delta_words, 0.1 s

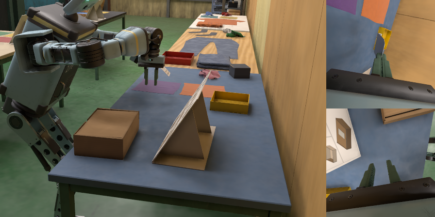R -38 471 1635, 0 100 0, -99 0 12, 30. L -31 459 1995, 87 47 -11, 47 -88 -5, 0. Base. Camera 662, 1 34 94, 100 -3 0

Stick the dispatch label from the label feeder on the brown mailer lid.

R right 0 L right 0 open 1 B490464500
